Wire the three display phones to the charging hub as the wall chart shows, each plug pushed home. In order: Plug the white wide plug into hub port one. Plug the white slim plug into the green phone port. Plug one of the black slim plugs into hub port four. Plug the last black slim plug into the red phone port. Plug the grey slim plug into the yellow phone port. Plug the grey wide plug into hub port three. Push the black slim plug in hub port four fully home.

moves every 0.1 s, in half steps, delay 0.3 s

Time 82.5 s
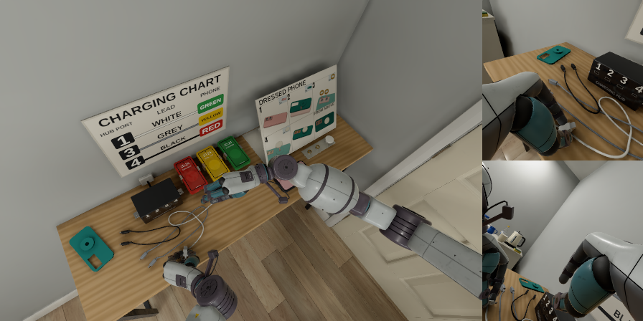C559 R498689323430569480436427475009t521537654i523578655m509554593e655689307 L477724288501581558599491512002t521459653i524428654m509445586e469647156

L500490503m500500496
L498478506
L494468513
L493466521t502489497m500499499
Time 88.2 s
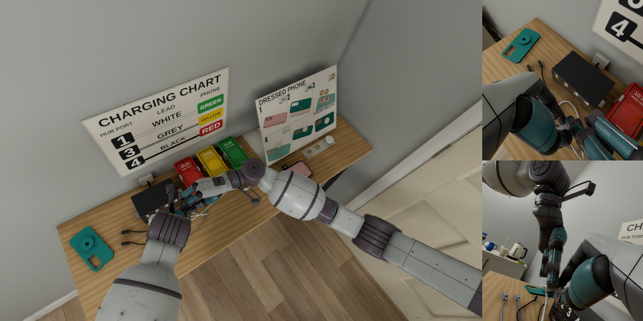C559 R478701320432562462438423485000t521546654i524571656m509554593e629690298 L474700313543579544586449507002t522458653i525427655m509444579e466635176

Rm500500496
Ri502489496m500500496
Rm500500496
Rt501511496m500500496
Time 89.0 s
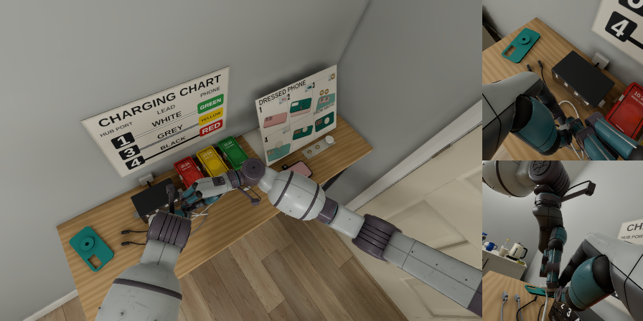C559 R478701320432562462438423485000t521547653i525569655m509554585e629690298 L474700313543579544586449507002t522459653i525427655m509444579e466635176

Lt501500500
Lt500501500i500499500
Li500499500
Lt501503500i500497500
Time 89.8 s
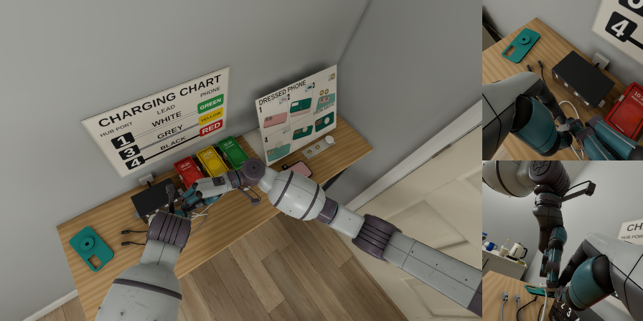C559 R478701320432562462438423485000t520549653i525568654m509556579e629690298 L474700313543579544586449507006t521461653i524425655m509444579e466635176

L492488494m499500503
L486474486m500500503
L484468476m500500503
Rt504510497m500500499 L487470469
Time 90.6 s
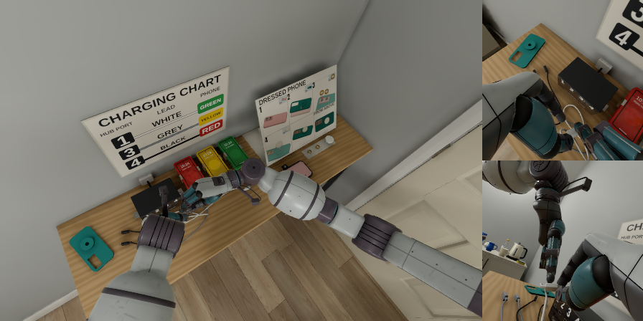C559 R478701320432562462438423485000t521548653i525568654m509556579e629689298 L471695309543579544586449507013t522465653i524419655m509445591e464633171

Rt502503499i500496499m500500501
Rm500500502
Rt502504499
Rm500500502
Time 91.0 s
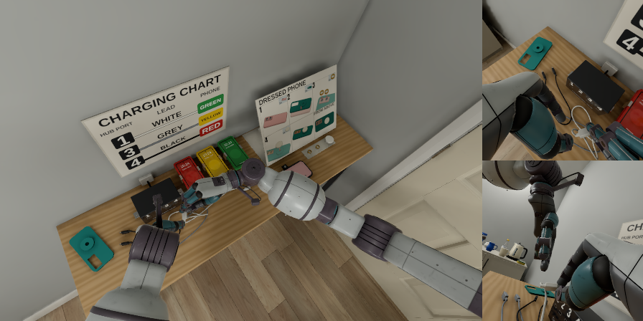C559 R478701319432562462438423485000t521548653i525568655m509556578e629690298 L470691302543579544586449507013t522465653i524419655m509445593e464631165

hold
L500498500
hold
hold
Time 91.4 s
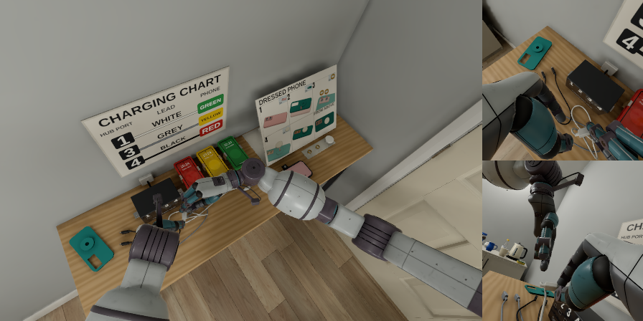C559 R478701320432562462438423485000t522547653i525568655m509555580e629690298 L470691303543579544586449507013t522465653i524419655m509445593e464631166

hold
R500498503490502490500 L504496493506490492500
R501496506481502479500 L506494484513482485500
R502494507478504474500 L507494479517478480500e501500452
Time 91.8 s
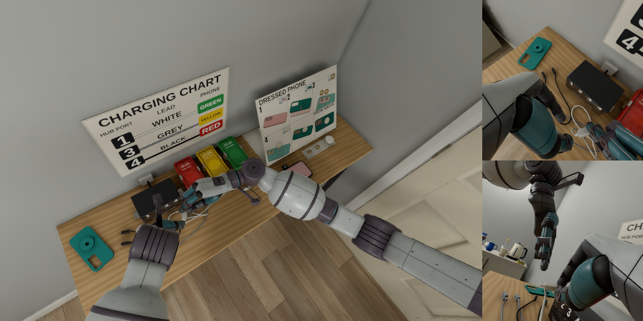C559 R478701320432562462438423485000t522547653i525568655m509555581e629690298 L470691303543579544586449507013t522465653i524419655m509445593e464631165

R503498505478504474500 L507494479517476480500
R503498505479504475500 L508494481515476479500
R504498508481506476500 L508496481513478477500
R502498504487504484500 L507494482513478477500
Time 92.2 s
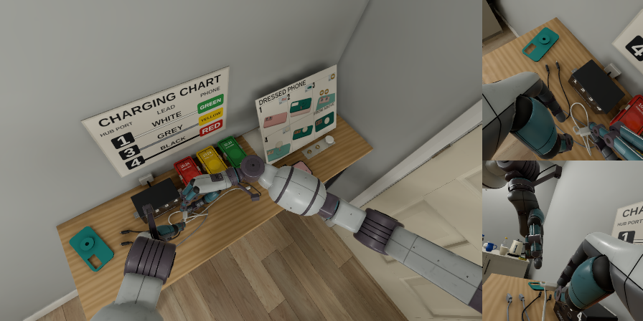C559 R478701320439566456429430494000t522547653i525568655m509555581e630686302 L471690301544571554580441512013t522465653i523419655m509445593e464631159

R500498503495502493500 L507496482513478477500
L506500487511482480500
L505508491508486481500
R500500500 L504516498507488485500
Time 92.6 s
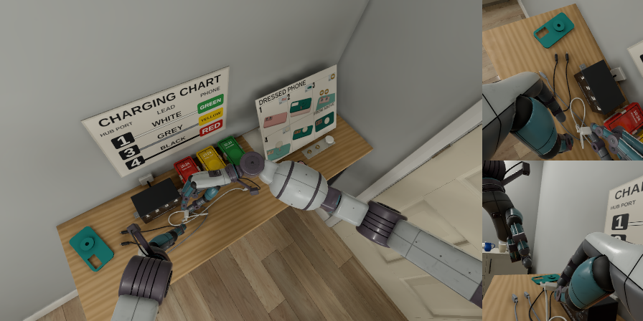C559 R479701321448568448419442505000t522547653i525568655m509555581e631682307 L473688297544556570565426518013t522465653i524419655m509445593e464632150

L502524504506490489500
L501532508504494493500
L498534512501496496500
L498522509
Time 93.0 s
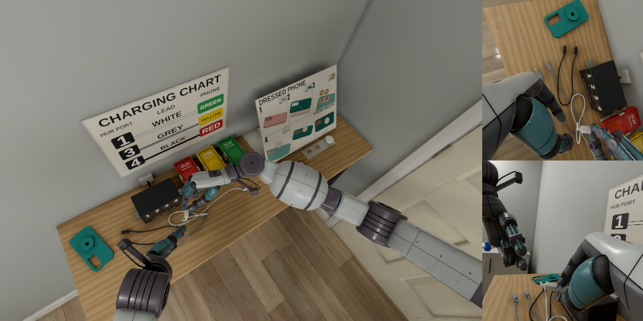C559 R479701321448568448418442506000t522547653i525568655m509555581e631682307 L474690296542546578554418520013t522465653i523419655m509445593e465634145

hold
L500500500
hold
hold
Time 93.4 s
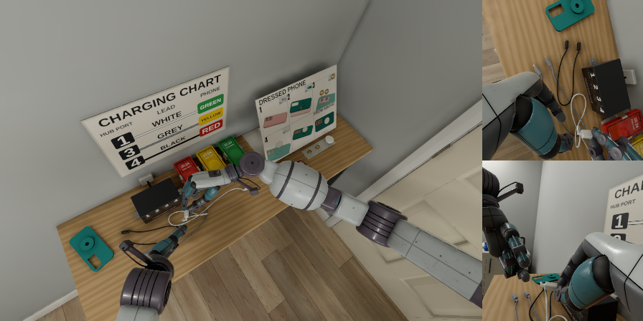C559 R479701321448568448418442506000t522547653i525568655m509555581e631682307 L474695298542544579551416520013t522465653i523419655m509445593e466637147

hold
hold
R498502499
hold
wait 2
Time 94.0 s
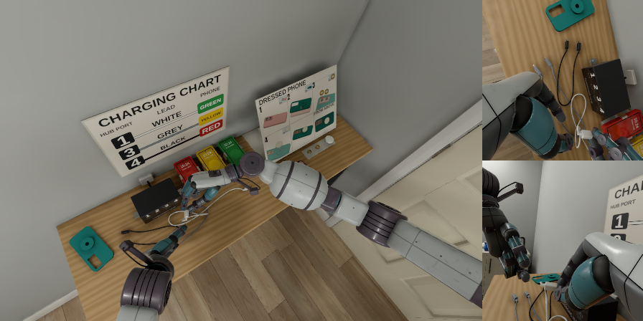C559 R479701321448568448418442506000t522547653i525568655m509555581e631682307 L474695298541544579551416520013t522465653i524419655m509445593e466637147

L497504526498506499500e497500526
L493508549498510499500e496506551
L497510557497510497500
L503512547497508497500
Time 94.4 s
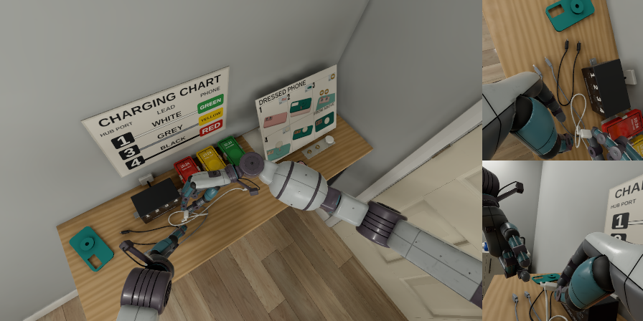C559 R479701321448568449418442505000t522547653i525568655m509555581e631682307 L474695298542544579551416520013t522465653i523419655m509445593e466637147

L512512536
L515512526
L511508512
Rt500504499 L505504504
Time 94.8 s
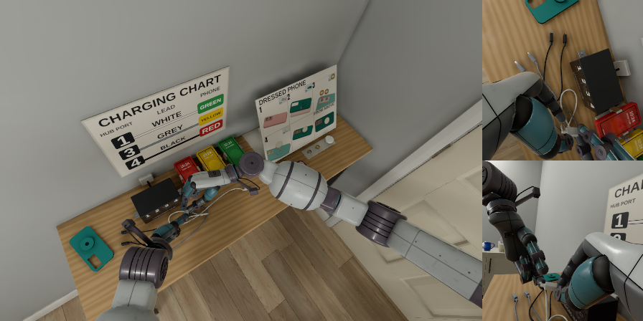C559 R479701321448568448418442506000t522547653i525568655m509555581e631682307 L474697309548545575551416518013t522465653i523419655m509445593e466639158

hold
hold
L503502503497500497500
L505502504497500495500t500498500i500501500
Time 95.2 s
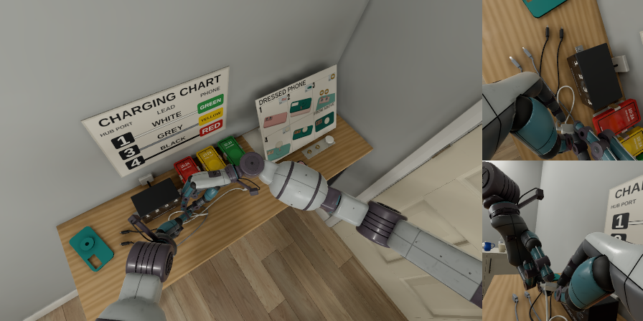C559 R479701321448568449419442505000t522547653i525568655m509555581e631682307 L476699311548545575551416518013t522465653i523419655m509445593e467641161

L505502504t500495500i500504500
hold
Lt500495500i500505500
Lt500496500i501505500
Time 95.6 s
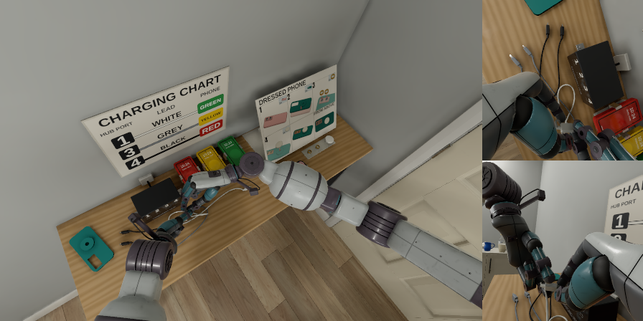C559 R479701321448568449418442506000t521547653i525568655m509555581e631682307 L477699312549545575549415519011t522464653i524420655m509445593e467641162

Lt500496500i501505500
Lt500501500i501506500
R500500500 Li501507500
Li501508499
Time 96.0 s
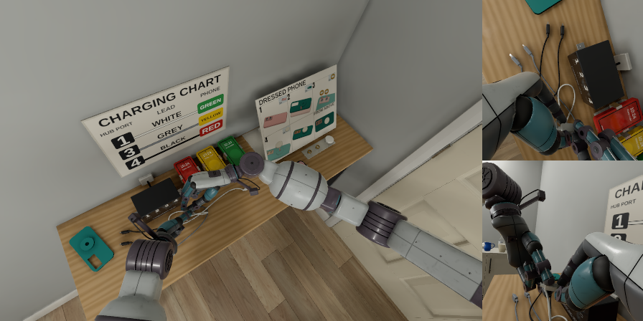C559 R479701321448568448418442505000t521547653i525568655m509555581e631682307 L477699312549545575549415519005t522460653i524424655m509445593e467641163

Lt500497500i501504499
Lt500491498i501508497m500500498
Lt501486497i502512496m500501496
L500500500t501485496i502514495
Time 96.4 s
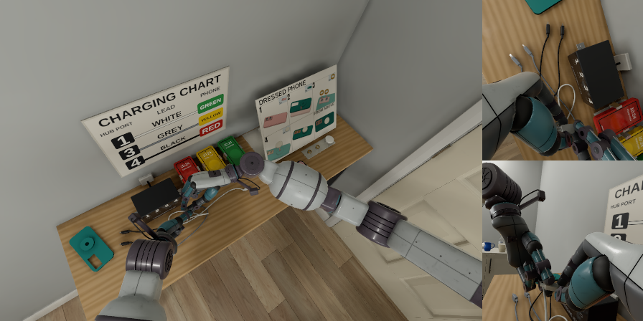C559 R479701321448568448418442505000t521547653i525568655m509555581e631682307 L477699312549545575549415519005t522462654i524429656m509445593e467641163

Lm500500496
Lm500500496
Lm500500496
Lm500500496
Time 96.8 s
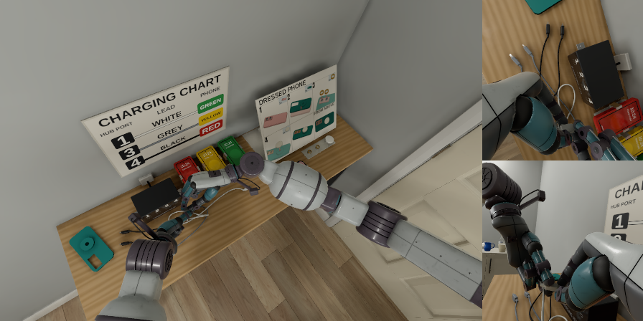C559 R479701321448568448418442505000t521547653i525568655m509555581e631682307 L477699312549545575549415519002t521460654i525429655m509446590e467641163

Rt501503499i500497499
Rt500501500i500499500 Lm500500496
Rt500499500i500501500
Lm500500496
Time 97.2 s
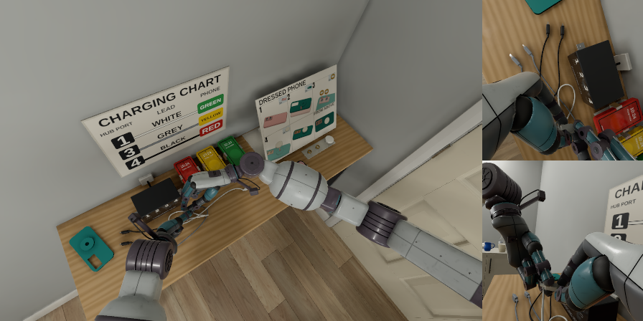C559 R479701321448568448418442505000t521547653i525568655m509555581e631682307 L477699312549545575549415519002t521460654i525429655m509446584e467641163

Rt500499500i500501500
Rt500499500i500501500 Lm500499498
Rt500497500i499503500
Rt500493500i499507500m500500503
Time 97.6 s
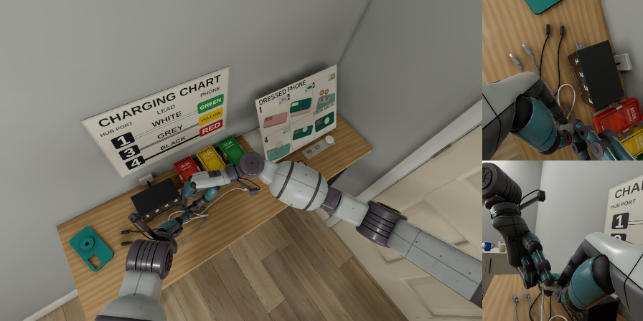C559 R479701321448568448418442506000t521546653i524569655m509555581e631682307 L477699312549545575549415519002t521460654i525429655m509446581e467641163

Rt500493500i499507500m500499506
Ri499506500m500501505
Rm499502504
Rm500500503
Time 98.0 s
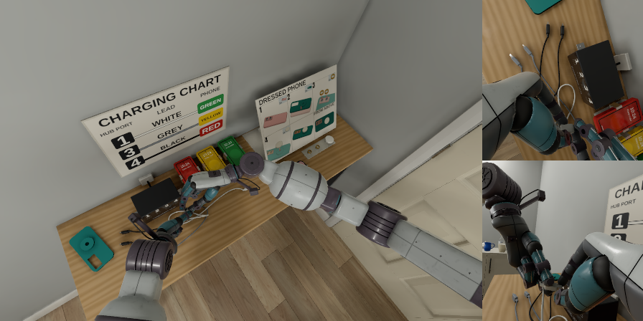C559 R479701321448568448418442506001t521543653i524573655m509555582e631682307 L477699312549545575549415519002t521460654i525429655m509445579e467641163

R503496503m500500503
R513482513e514490517
R525468526500500497500t500499500m500500502 L498500499499500502500
R537468531499504494500 L491502492495494512500
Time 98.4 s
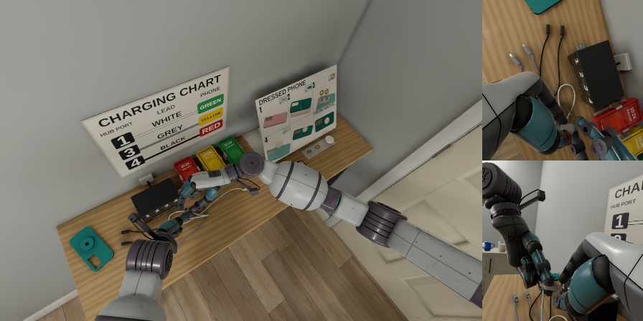C559 R479701321448568448418442506009t521538653i523579655m509556588e631682307 L477699312549545575549415519002t521460654i525429655m509445579e467641163

R541476526498508490500m500499502 L482504488491488524500
R546490523496514486500 L478508482489486529500
R547498521495520481500 L477506484490484531500
R552508519495524478500m500499501 L477508484489484532500e498492512
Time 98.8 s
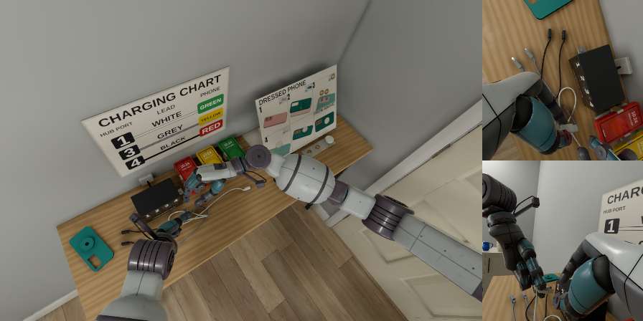C559 R485695326449570449417445507009t521537653i523579655m509556591e636679312 L475700311544549575553418522002t521460654i525429655m509445579e466641162

R553510518495526478500 L476508485489484532500e497494516
R554510516494528479500 L474508484489484532500e500498518
R554514516494530479500 L477512484489482532500e503506521
R553510518495530481500 L476508485490482534500
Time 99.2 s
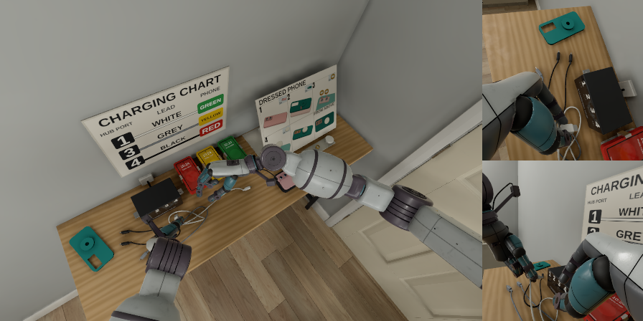C559 R495696330452575454412458522009t521537653i523579655m509554593e650675318 L469702307523563574567434535002t521460654i525429655m509445579e466639163

R551512516494530479500 L476510485489484532500e510522526
R553516515494530479500 L477514484489484532500e514540524
R551512516495530481500 L477514487489482532500e517548527
R554514516497532482500 L478518492489482532500e523554535
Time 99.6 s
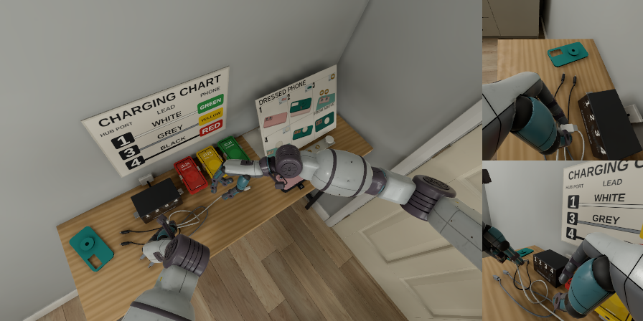C559 R506698334454580461413470540009t521537653i523579655m509554593e665668324 L463703304502570572574451546002t521460654i525429655m509445579e466639167

R553510518497534485500 L477522499489482532500e528556539
R554512519497534485500 L481532508488484534500e534560546
R553518515497534485500 L486540514489484532500e539564553
R553522515499534486500 L490534515492488525500e534554544
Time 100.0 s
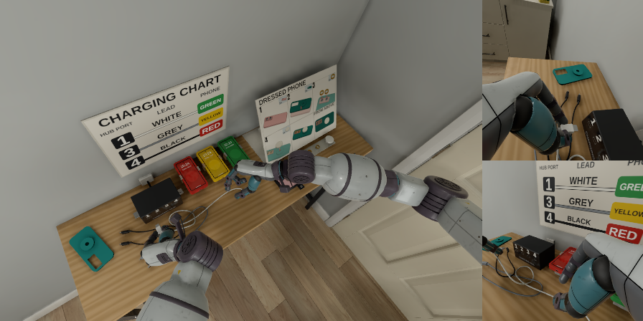C559 R519702338458585468423485562009t521537653i523579655m509554593e674669324 L456707301475573564577475559002t521460654i525429655m509445579e470648172

R554524516499534486500 L493524512496492517500e527538530
R554526516500534487500 L496514505
R551528514500534487500
R552536512500534487500e514516486
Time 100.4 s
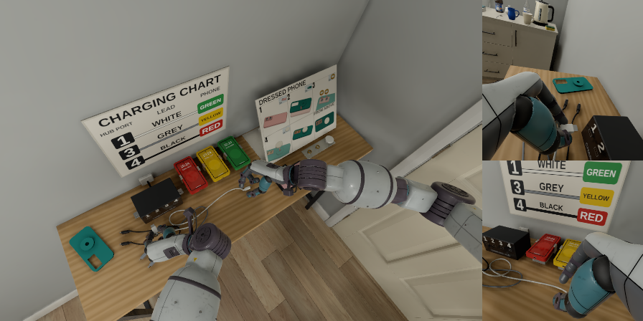C559 R529705341459588476438492578009t521537653i523579655m509554593e682672321 L453713302457571556575492566002t521460654i525429655m509445579e476660181

R548534514500532487500e512514489 L502502501500498500500
R531524510500522490500e505510491
hold
R500502500
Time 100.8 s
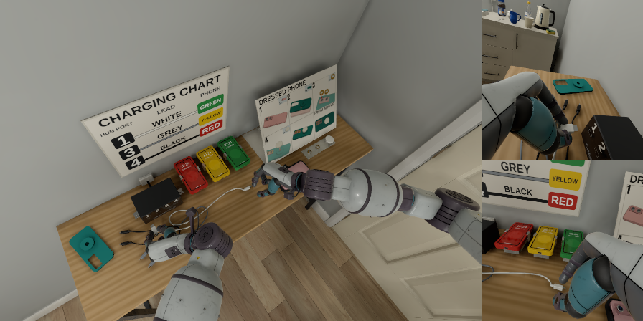C559 R542712345462592487462497592009t521537653i523579655m509554593e687676317 L452715303454570555574496568002t521460654i525429655m509445579e478662183

hold
R500502500
hold
hold
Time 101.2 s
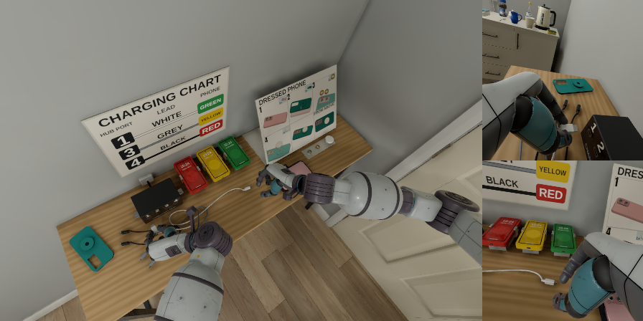C559 R544714346464593490468498595009t521537653i523579655m509554593e687677316 L452715303453570554573496568002t521460654i525429655m509445579e479662183

hold
hold
L494504511t502484495i502516494e509516505
L487508523t503478493i504522492e521530512
L484514528t503477492i504523491e527536517
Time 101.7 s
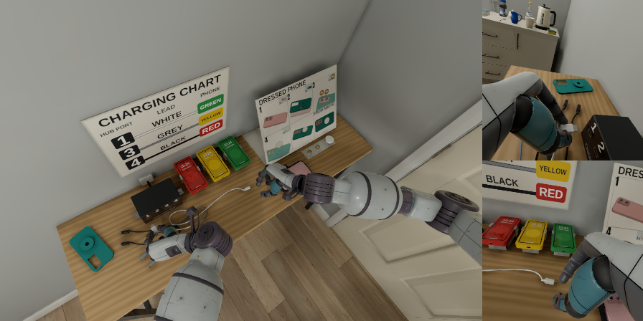C559 R544714346464593490468498595009t521537653i523579655m509554593e687677316 L452715303453570554573496568002t521460654i525429655m509445579e479662183

L484510528501500498500e526532516
L490508515m500499500e518522510
R500500500
hold
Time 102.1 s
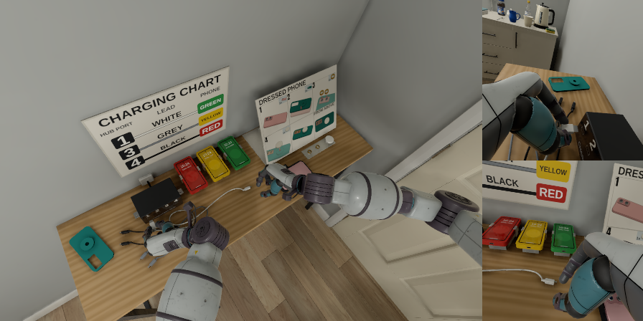C559 R544714346464593490468498595009t521537653i523579655m509554593e687677316 L449716308454570554573495568001t520459653i525429655m509445579e482667185

L501502498
hold
hold
L499500502
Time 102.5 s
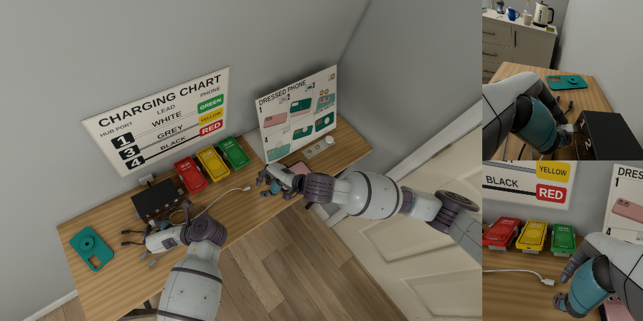C559 R544714346464593490468498595009t521537653i523579655m509554593e687677316 L449717309454570554573495568002t520459653i524429655m509444579e484670187

hold
hold
L502500501
hold
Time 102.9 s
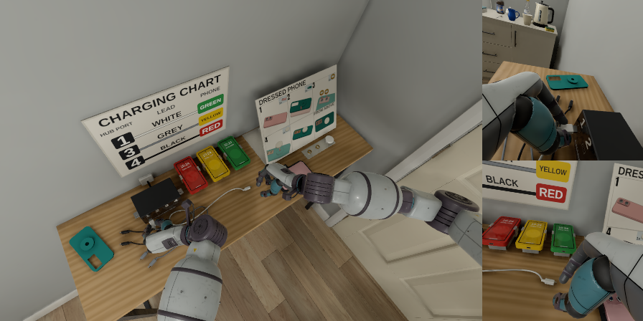C559 R544714346464593489468498595009t521537653i523579655m509554593e687677316 L449717309454570555573495568002t520459653i524429655m509444579e484670187

hold
hold
L494500501505498494500e508514494
L490500502510496488500e516528487
L492502504508498491500e518528491
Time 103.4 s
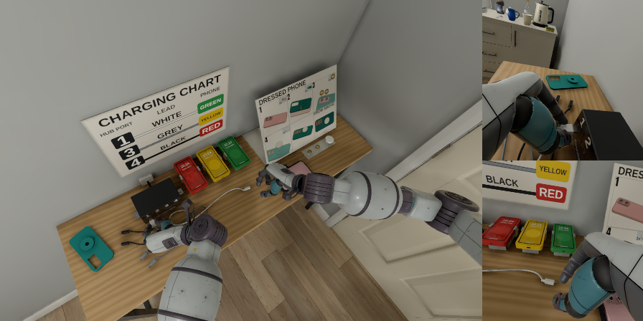C559 R544714346464593489468498595009t521537653i523579655m509554593e687677316 L449717309454570555573495568002t520459653i524429655m509444579e484670187

L496500505e514520499
L495498509e513514506
L494502511e514514509
L494502511
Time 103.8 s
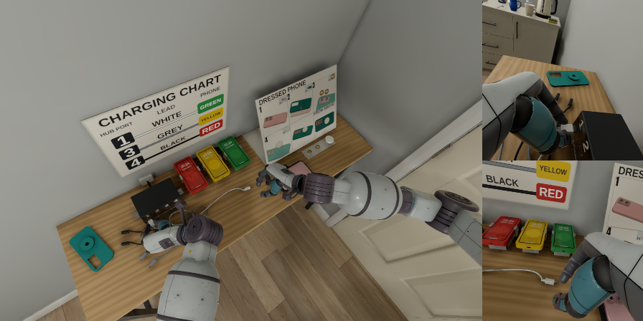C559 R544714346465593489468498595009t521537653i523579655m509554593e687677316 L447718310458570557571487569002t520459653i524429655m509444579e487674185

hold
hold
R499502502
L498500506t506477492i505524490
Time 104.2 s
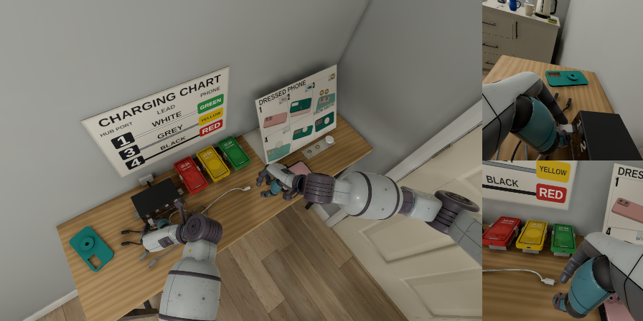C559 R544714346464593490468498595009t521537653i523579655m509554593e687677316 L447718311457570557571488569001t518458653i524429655m509444579e489677186

L496498507497496497500i505525490
L497498510495494496500t505477492i502526489
L494498516494496498500i495524490
L492502516i492513494
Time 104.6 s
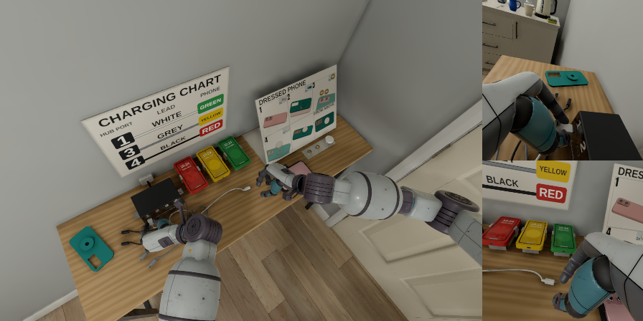C559 R544714346464593490468498595009t521537653i523579655m509554593e687677316 L447718310457570557571488569000t519457652i530429656m509444579e489677186

L490504518t509490497i494513494
L491506514500500500500i501519491
L496506507t516490498
L499506504
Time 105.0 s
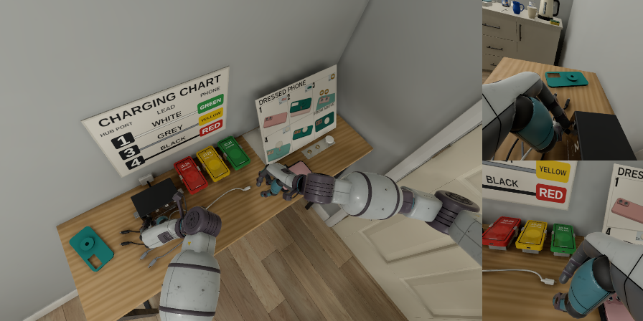C559 R544714346464593490468498595009t521537653i523579655m509554593e687677316 L446716312457573553569489571000t508445647i526435654m509444579e490676190

hold
L499506504
L499504504
hold
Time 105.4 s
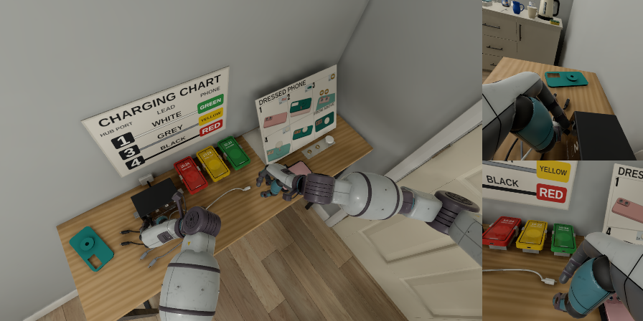C559 R544714346464593490468498595009t521537653i523579655m509554593e687677316 L446717312457573554569488571000t508445647i527436654m509444579e490676191

hold
L501506498
L506504492
L510502488
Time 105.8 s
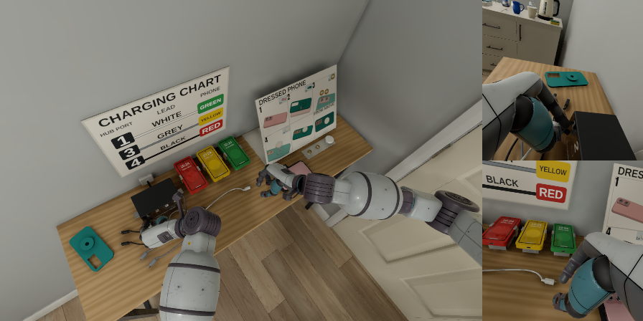C559 R544714346464593490468498595009t521537653i523579655m509554593e687677316 L446717312457573554569488571000t508445647i527436654m509444579e490676191

L514496486
L520494482
L522494479e496500483
L524492481e496498483
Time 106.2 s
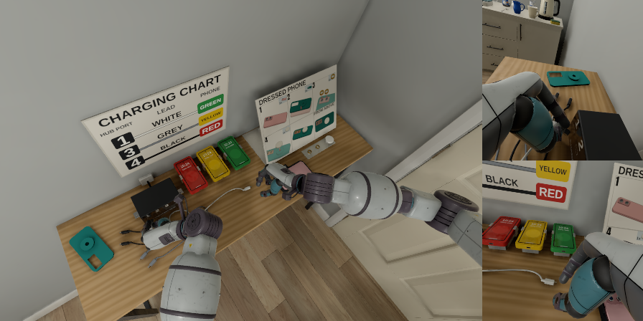C559 R544714346465593489468498595009t521537653i523579655m509554593e687677316 L447717311457573554569488571000t509445648i527435654m509444579e490677189

L524494484e497500485
L516496490
L507500495
hold
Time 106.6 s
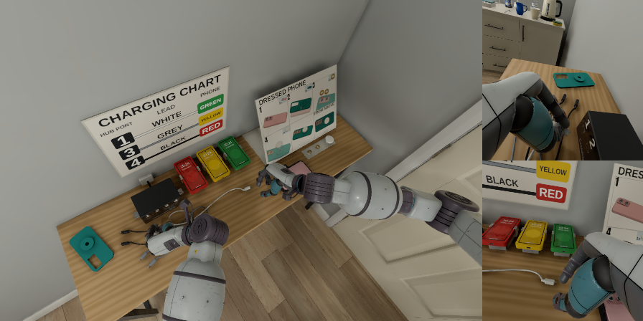C559 R544714346464593489468498595009t521537653i523579655m509554593e687677316 L451716307457572554569489571000t509445648i527435654m509444579e490677185

hold
hold
hold
R488492493503486505500 L521492507498504490500
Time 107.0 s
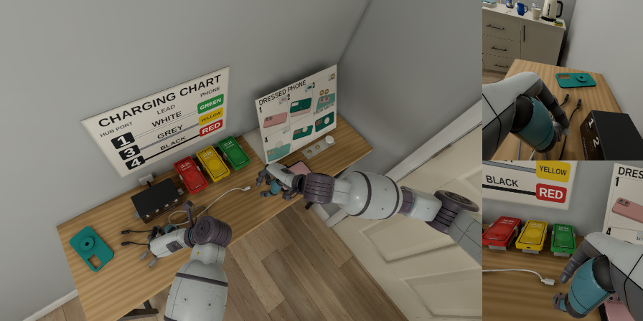C559 R544714346464593490468498595009t521537653i523579655m509554593e687677316 L453715306457573554569488571000t509445648i527435654m509444579e489678184

R476486482508470512500 L540486515492506481500t514491498i502521490
R471482479511464515500 L550482518492508478500
R473484480510466516500 L550484518492508478500
R470484480512466517500 L548484517492510478500e501494521
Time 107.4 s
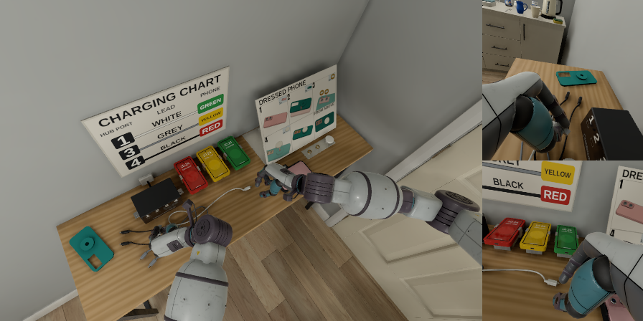C559 R542713345463592489461496592009t521537653i523579655m509554593e687677316 L456714306461575553570486570000t509445648i527435654m509444579e490678184

R468482479513466519500 L546482517491510477500e499490523
R468482479513466519500 L546484517492510475500e502494525
R471484479515468520500 L547484518494510476500e505498525
R471486479515468520500 L548486517495510478500e507500524
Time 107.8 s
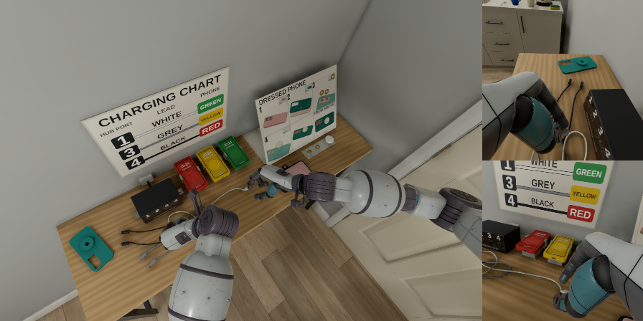C559 R537710341457589487443485581009t521537653i523579655m509554593e690674317 L466712309475582551571480567000t509447648i525434654m509444579e491677189

R471482479516468521500 L548484517495510478500
R471480479516470521500 L546482517493510476500
R472486477516472521500 L546486517494512476500t513489498i504523490
R471484479518472522500 L546486517495512478500
